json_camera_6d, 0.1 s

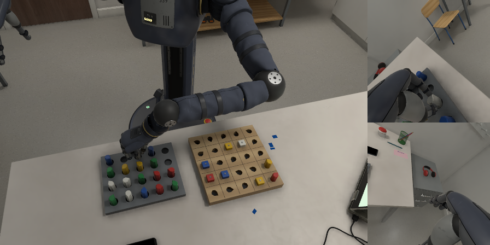R -477 -210 757, -1 63 78, -30 74 -60, 96, tips 15 -12 123, 21 106 124, 4 106 125, -13 107 122, -28 104 102. L -151 93 867, -1 62 78, 100 -7 7, 6, tips 15 -32 125, 16 -62 126, 6 -44 74, -10 -40 66, -22 -39 60. Camera 1526, 1 -63 -78
{"right": {"position": [-0.477, -0.210, 0.757], "rotation": [0.955, 0.237, -0.178, -0.297, 0.743, -0.600], "gripper": 0.096, "thumb": [0.015, -0.012, 0.123], "index": [0.021, 0.106, 0.124], "middle": [0.004, 0.106, 0.125], "ring": [-0.013, 0.107, 0.122], "little": [-0.028, 0.104, 0.102]}, "left": {"position": [-0.151, 0.093, 0.867], "rotation": [-0.095, -0.778, 0.622, 0.995, -0.069, 0.066], "gripper": 0.006, "thumb": [0.015, -0.032, 0.125], "index": [0.016, -0.062, 0.126], "middle": [0.006, -0.044, 0.074], "ring": [-0.010, -0.040, 0.066], "little": [-0.022, -0.039, 0.060]}}

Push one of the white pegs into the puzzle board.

{"right": {"position": [-0.477, -0.210, 0.757], "rotation": [0.955, 0.237, -0.178, -0.297, 0.743, -0.600], "gripper": 0.096, "thumb": [0.015, -0.012, 0.123], "index": [0.021, 0.106, 0.124], "middle": [0.004, 0.106, 0.125], "ring": [-0.013, 0.107, 0.122], "little": [-0.028, 0.104, 0.102]}, "left": {"position": [-0.149, 0.079, 0.850], "rotation": [-0.180, -0.769, 0.613, 0.984, -0.132, 0.124], "gripper": 0.000, "thumb": [0.017, -0.045, 0.120], "index": [0.018, -0.050, 0.121], "middle": [0.006, -0.044, 0.071], "ring": [-0.010, -0.040, 0.063], "little": [-0.021, -0.039, 0.057]}}
